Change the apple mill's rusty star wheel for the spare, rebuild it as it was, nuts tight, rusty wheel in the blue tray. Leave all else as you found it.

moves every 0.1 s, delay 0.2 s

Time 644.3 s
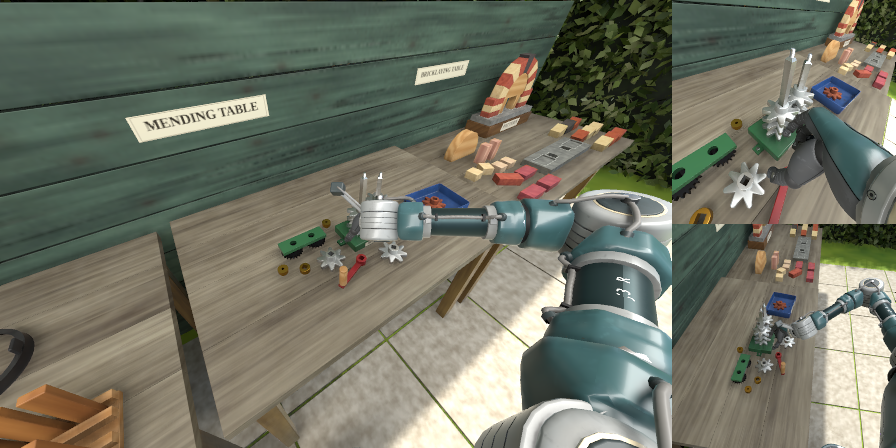C543 R509619367464589527558498582035t515512624i516581625m506543574r490540566l479540559e587561314 E477542

R478527497499504500500e472510516
R487518501e484508508
R495509501500501500500
hold
hold
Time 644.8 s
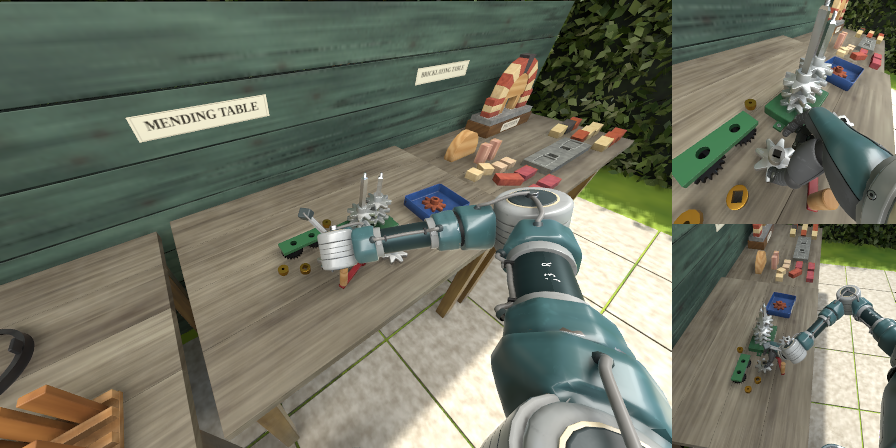C543 R497632365466589529564500577035t515512624i516581625m506543574r490540566l479540559e576567321 E477542

hold
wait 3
R499507499500502500500t500506500i500494500
R498514500500504500500t500511500i500489500
R498514499500505500500t500512500i500488500
R498508499500504500500t500510500i500488500
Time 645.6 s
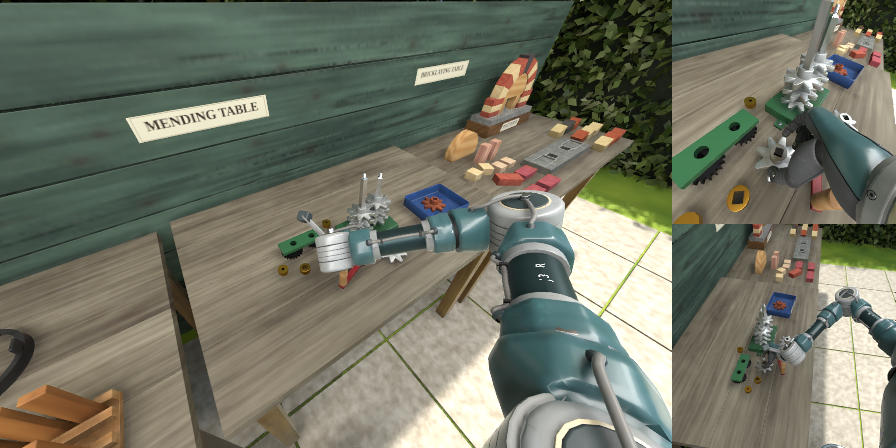C543 R497636365467589530566500575028t515517624i515576625m506543574r490540566l479540559e574569322 E477542

R499503499500503500500t500509500i500490500
Rt500503500i499500500
Rt500507498i501491497m500500499r500500499
Rt502521493i504476491m500500497r500500497l500500498
Rt503533486i506464483
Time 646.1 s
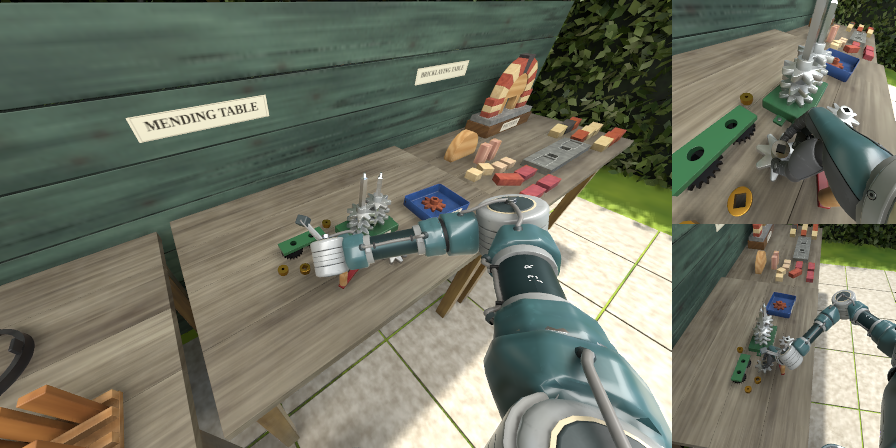C543 R497638366468589531569500572014t515526624i515568626m506543574r490540566l479540559e572570323 E477542

Rt504533486m500500497r500500497l501500497
Rt504535485i506464483m500500497r500500497
Rm500500497r500500497l501501498
Rm500500497r500500497l500500498
R500498499
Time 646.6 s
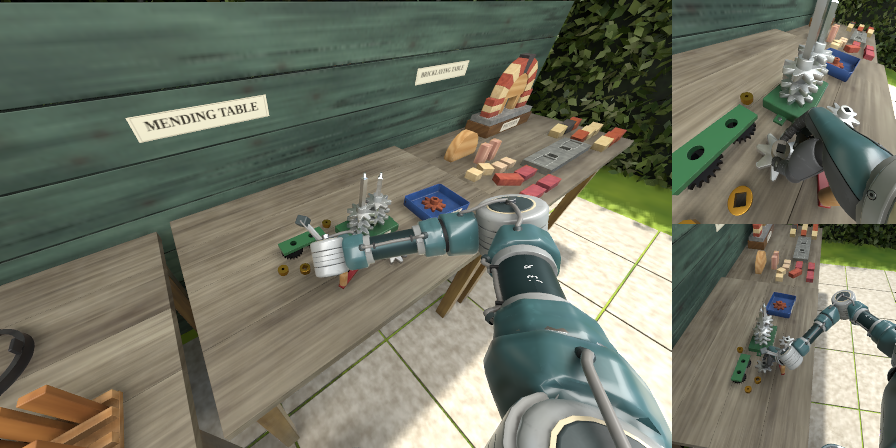C543 R497638365468589531569500572012t515527624i515566625m506544569r490540561l479540555e572570323 E477542

R500491499i507464483m500500497r500501497l500500498
R500481499
R500467499500501500500m500500497r500501498l500501498e505484500
R501456500500503500500e503478501
R502448502500504500500t504536484m500501498r499501499
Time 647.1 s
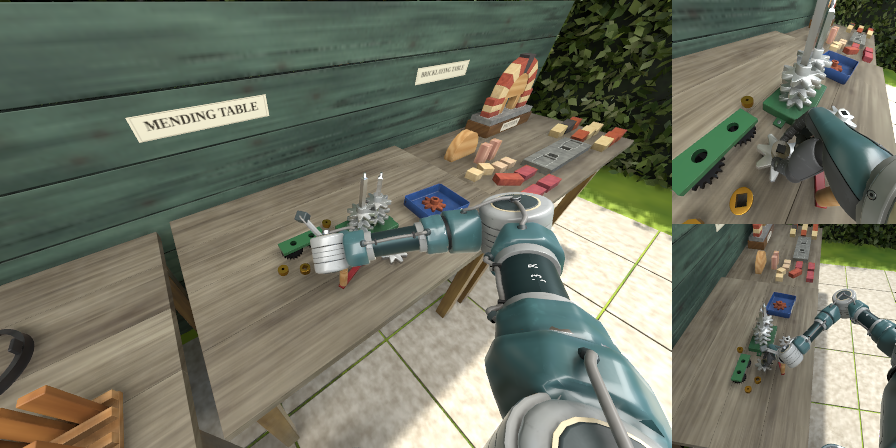C543 R497631365468590531570500572012t515527624i515565625m506544565r490541558l479540553e573567322 E477542

R503446503500504500500
R505445505500504500500m500501499r500501499l500501499
R507446507501505500500
R509447510501506499500e503477498
R511448513500507499500r499501499e502476498
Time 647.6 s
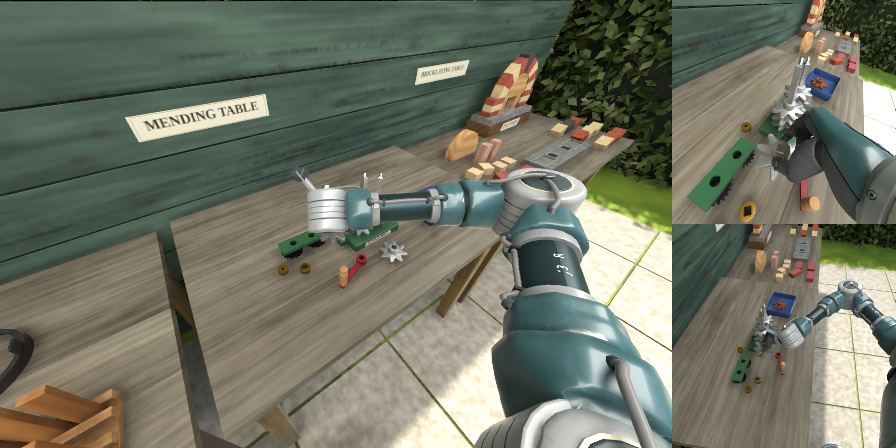C543 R499605368470589534575500566013t515527624i515566625m506545563r490542557l478542551e575557322 E477542

R513449516500507500500
R516451518500507500500
R519455521500507500500
R521459525501506500500
R524468527501505500500e505490496
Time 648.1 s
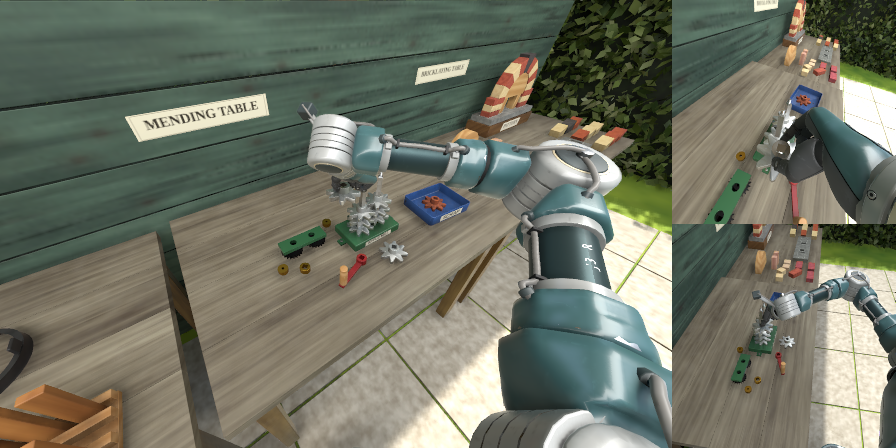C543 R507579378475590537582500557013t515527624i515566625m506545563r489542556l478542551e576547321 E477542

R525476528501504500500e505491496
R522491525
R517504520501502500500
R510513512
R504515505500502500500
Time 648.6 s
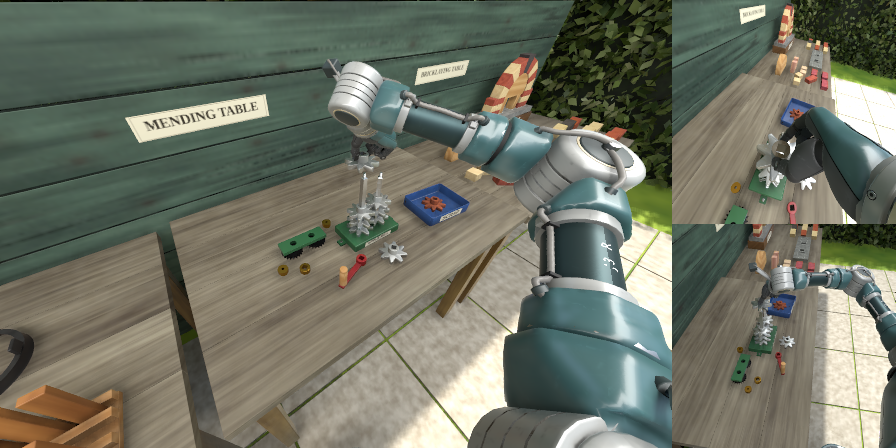C543 R518572391477589539586499552013t515527624i515566625m506545563r489542556l478542551e578545319 E477542

R501509500
hold
R499498498501500500500
hold
hold
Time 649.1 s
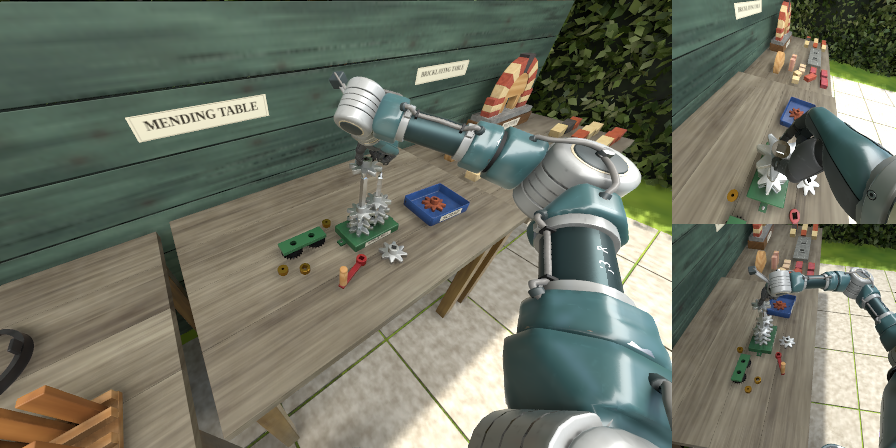C543 R520576393478589539587499550013t515527624i515566625m506545563r489542556l478542551e578547319 E477542

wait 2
R499504499501498500500
R499509499501497500500
R500513499501498499500
R500512499
R499512498
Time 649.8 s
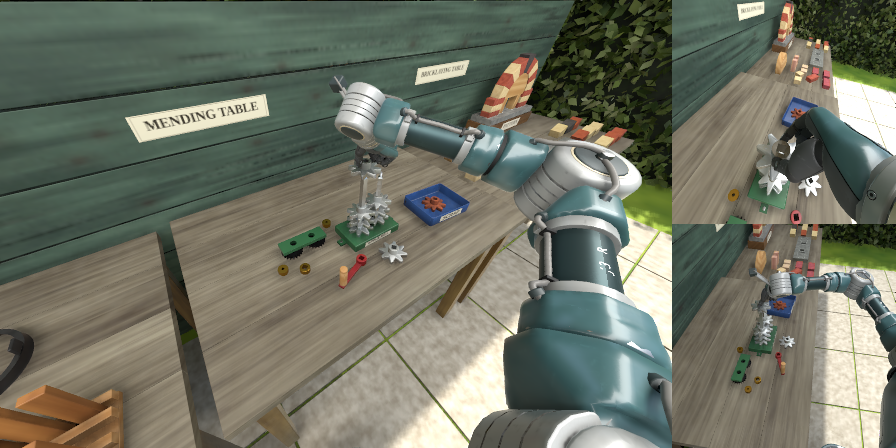C543 R519579393477589539585499552013t515527624i515566625m506545563r489542556l478542551e579548319 E477542

R499511498
R500507498
hold
hold
hold
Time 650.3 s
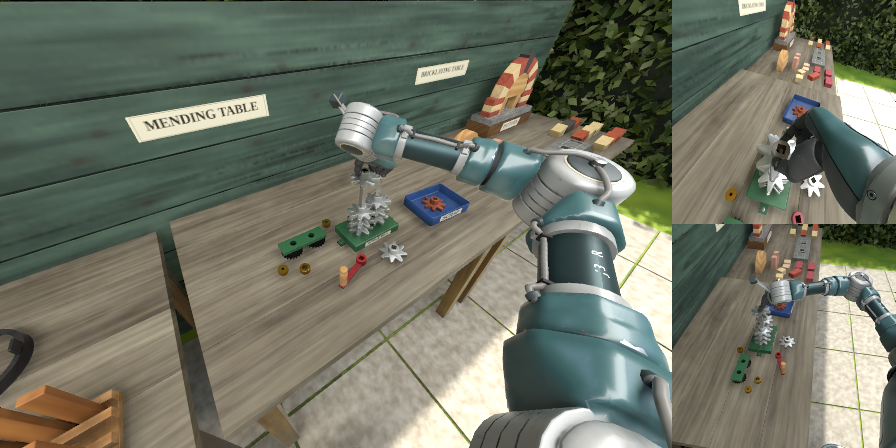C543 R520585393478589540585498552013t515527624i515566625m506545563r489542556l478542551e580550319 E477542

hold
hold
R499497499
hold
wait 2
R499507498
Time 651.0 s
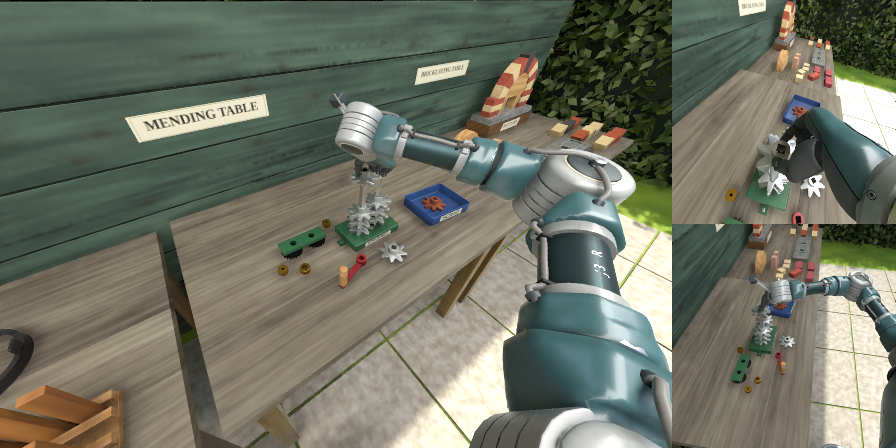C543 R519584393477589540585498552013t515527624i515566625m506545563r489542556l478542551e580550319 E477542

R499516498e502503499
R500524498
R500526499
R500529499
R499529499
R499526498
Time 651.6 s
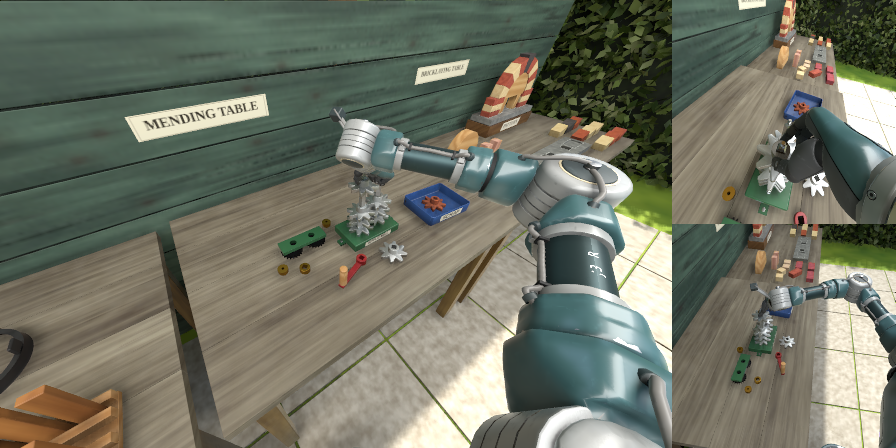C543 R519595393477589540585498552013t515527624i515566625m506545563r489542556l478542551e580553319 E477542

R499521498
R499514499
R500509499
hold
hold
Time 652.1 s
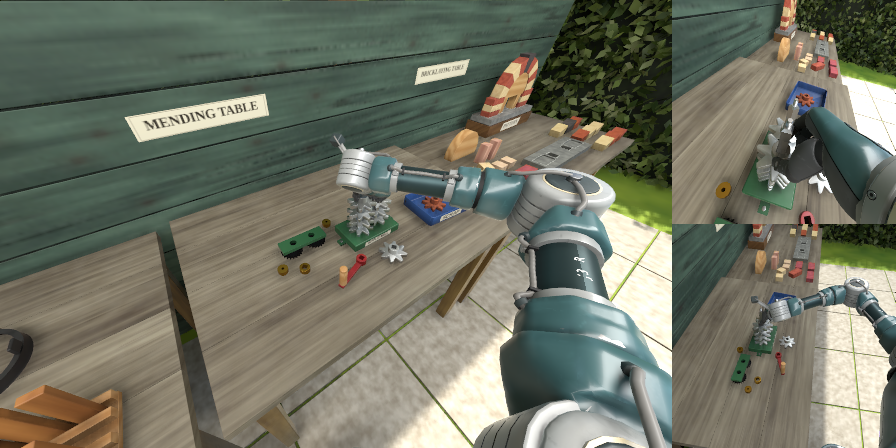C543 R519606393478589540585498552013t515528624i515566625m506545563r489542556l478542551e580558319 E477542

R499499498
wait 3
Rt501519494i503480493
Rt499500500i500499500
R500499499t500499500i500501500
Rt500499500i500501500
Rt500499500i500501500
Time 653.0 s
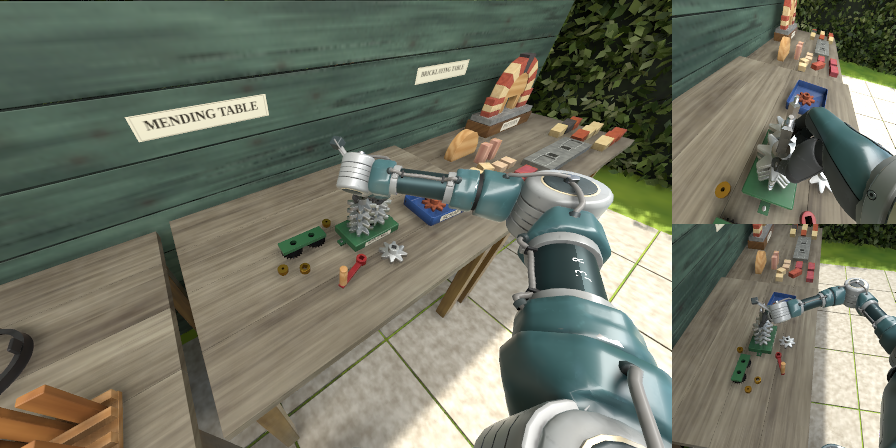C543 R519607393477589540585498553015t515525624i515568625m506545563r489542556l478542551e580558319 E477542

R500499498t500498500i500502500
R503495492t500491500i500509500m500499504r500500503l501498502e507496497
R507491484500499500500t500486500i500514500m500499506r500499503l501498503e513494491
R507488474500497500500t500489500i500511500m500500507r500498507l501498506e520496487
R504490467500494500500m500500506r500500504e521497485
R493495462500492500500m500500505r500500503
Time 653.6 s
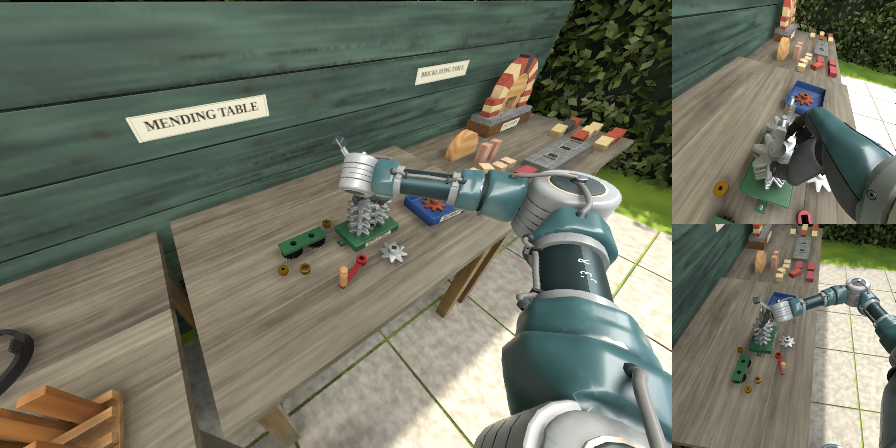C543 R521605389477589539585498553032t515515624i515579626m506544567r490542559l479540553e584557316 E477542

R482504460499490499500m500499504r500500502l500500502
R471513463499487499500m500500502r500500502l500500502
R465518468498485499500r500500502
R463522473498483499500r500500502
R462524477499482499500e489507508
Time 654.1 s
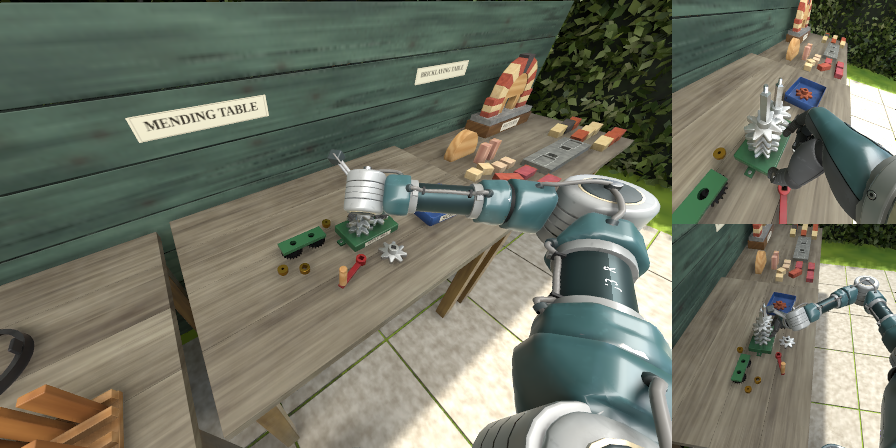C543 R514606371471589534574498567036t515511624i515582625m506543574r490541564l478539558e587558315 E477542

R462526480499482499500r500499501e487507509
R461528482499483500500e482507511
R461531484499484500500e481512511
R462531486499486500500l500500501e478516511
R465531489499489499500e477517511
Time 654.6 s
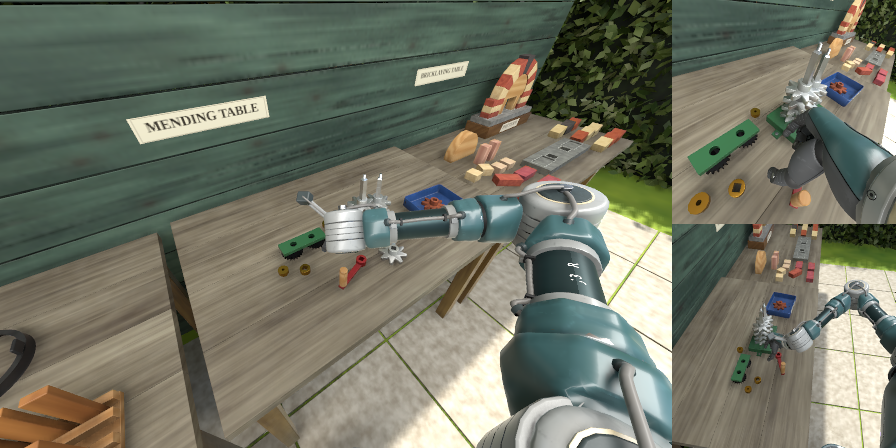C543 R494620360464591522550499586037t515511624i515582625m506544574r490540566l478539559e578563320 E477542

R470531493500491499500e477514510
R478525496500494500500
R487518498500496500500l501500500
R494509499
hold
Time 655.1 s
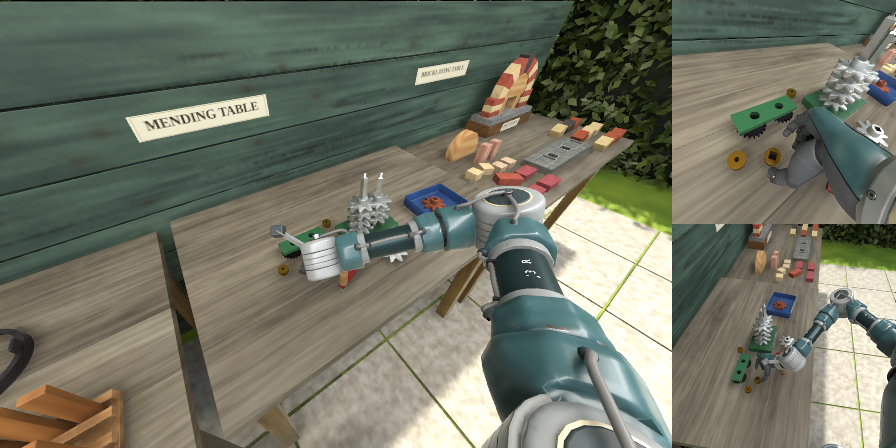C543 R479635356461591515535500594037t515511624i515582625m506544574r490540566l478539560e568569324 E477542

hold
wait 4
R500508499500503501500t500506500i500494500
R499516499500506501500t500511500i500489500
R499516499t500512500i500488500
R499508499t500510500i500488500
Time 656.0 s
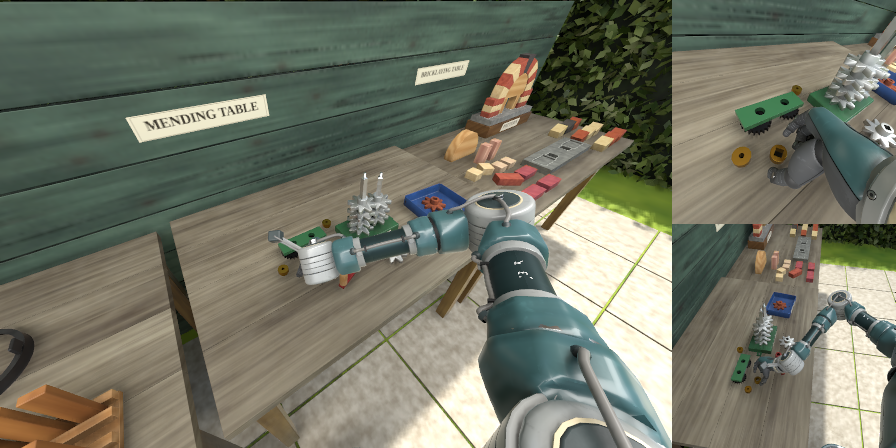C543 R479639357461591515537500593032t515514624i515579625m506544574r490540566l479539560e566572325 E477542

R500503499t500509500i500494500
Rt500501500
R500502499t500508498i502488497m500500499r500500499l500500499
Rt501518495i503479493m500500497r500500497l500500497
Rt502526491i505473490
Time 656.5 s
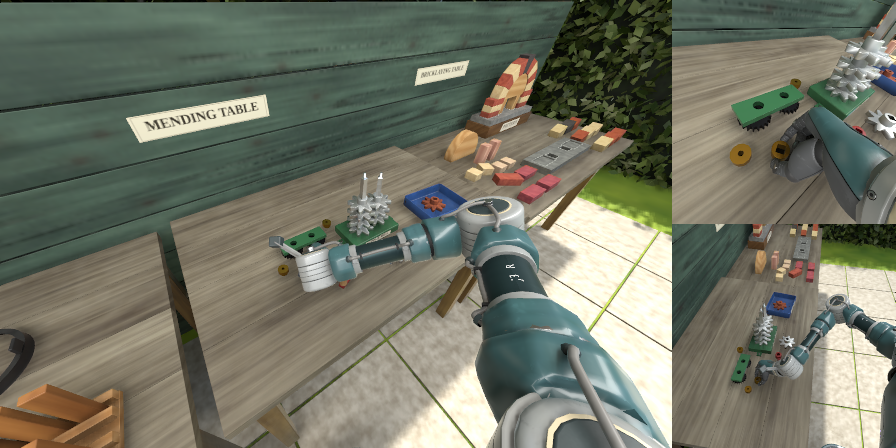C543 R478641357461591516539500592016t516524625i515568626m507544574r490540566l479539560e566573325 E477542

Rt502526491i504476491m500500497r500500497l501500497
Rt502527491i503476490m500500497r500500497l501501498
Rt502526492i500475490m500500497l501501498
Rm500500497r500500497l500500498
hold
